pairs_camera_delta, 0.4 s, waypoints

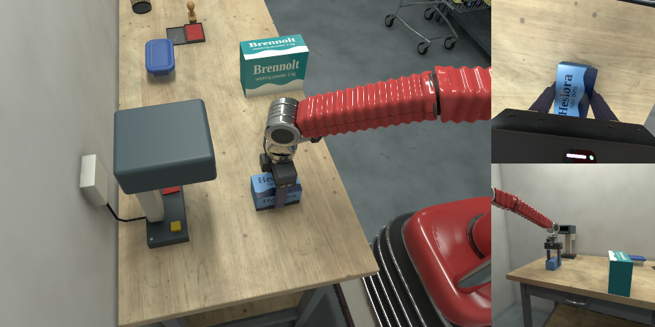R 79 73 936, 0 57 82, 21 80 -56, 72. Camera 837, 0 -58 -82

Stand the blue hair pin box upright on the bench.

position x=+0 y=+0 z=+1 rotation rx=+0.0 ry=+0.4 rz=+0.4 grip=+20
